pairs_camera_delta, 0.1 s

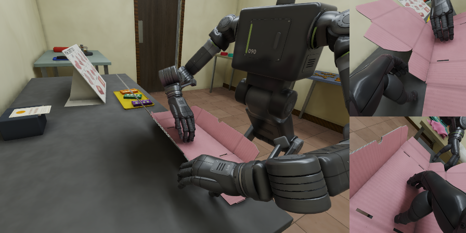R 34 60 684, -6 91 42, 49 39 -78, 87, tips 16 -4 124, 21 97 126, 5 99 124, -12 99 121, -28 99 105. L 65 167 436, -20 68 70, 81 52 -27, 51, tips 15 -14 124, 21 -80 125, 4 -80 125, -12 -81 122, -28 -83 109. Base. Camera 1143, 5 -90 -43

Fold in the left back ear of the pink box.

R: position x=-1 y=+8 z=+7 rotation rx=+0.9 ry=+0.1 rz=+0.1 grip=-1 thumb thumb_x=+0 thumb_y=+2 thumb_z=+0 index index_x=+0 index_y=+0 index_z=+0 middle middle_x=+0 middle_y=-1 middle_z=+1 ring ring_x=+0 ring_y=+1 ring_z=+0 little little_x=+0 little_y=+0 little_z=+0 | L: position x=+25 y=-15 z=+10 rotation rx=+1.0 ry=-0.8 rz=+1.4 thumb thumb_x=+0 thumb_y=+0 thumb_z=+0 index index_x=+0 index_y=+0 index_z=+0 middle middle_x=+0 middle_y=+0 middle_z=+0 ring ring_x=+0 ring_y=+0 ring_z=+0 | base forward=+0 left=+0 turn_left=+0.0
